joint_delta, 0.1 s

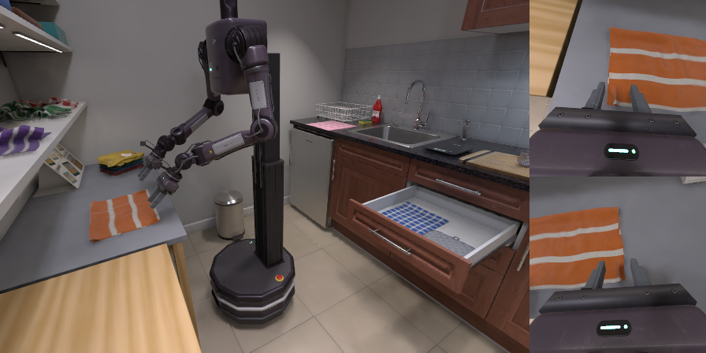R joints -10 24 -26 88 6 -28 31, 498 -208 870, 71 6 -71, 4 -100 -4, 45. L joints -7 14 -39 85 27 -33 23, 481 108 870, 71 0 -71, 4 -100 3, 45. Torso joints 940. Base. Camera 509 1124 1356, -44 -81 -39, -88 48 -2

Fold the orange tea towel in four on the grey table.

R515477498501523453499500 L500513502518464490496501 B500500500
